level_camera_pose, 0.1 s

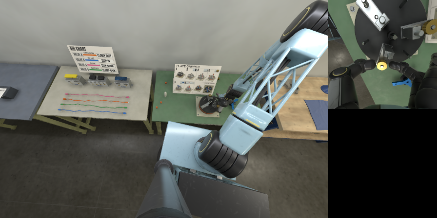R 500 972 427, 0 100 1, 33 0 95, 31, tips 0 -28 158, 30 125 156, 0 26 160, -30 125 157. Camera 1071, 0 92 38, 100 0 0
R625743357500600501533500595031t500500500i500500500m500500500r500500500

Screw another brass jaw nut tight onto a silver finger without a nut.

R625743357500600501533500595029t500502500m500498500
